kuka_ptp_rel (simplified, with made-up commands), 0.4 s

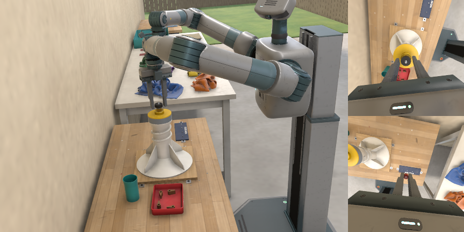R joints 117 46 -96 106 -69 97 59, 555 -248 363, 0 0 -100, 3 -100 0, 15. L joints 116 19 -104 98 113 -83 3, 574 35 307, 0 1 -100, -95 -32 0, 46. Torso joints 632. Base. Camera 495 1434 869, 1 -91 -41, -100 2 -8

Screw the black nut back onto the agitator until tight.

R: GRIP(0.0)
L: PTP_REL {A1 5.23, A2 -1.79, A3 -7.47, A4 0.00, A5 4.93, A6 5.70, A7 46.72}
